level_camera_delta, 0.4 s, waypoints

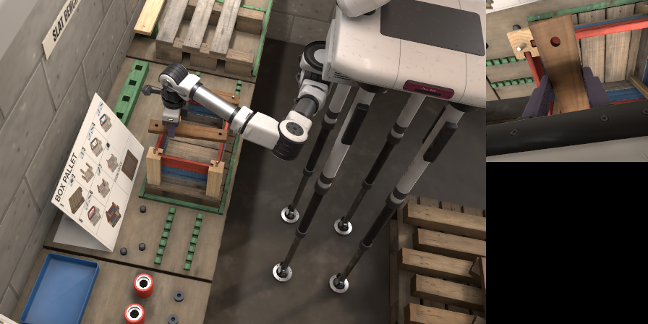R -65 1302 1040, 0 100 0, 9 0 100, 43. Base. Camera 1583, 10 81 58, 99 -12 0

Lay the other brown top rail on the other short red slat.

R506507489500509499490 B500499500
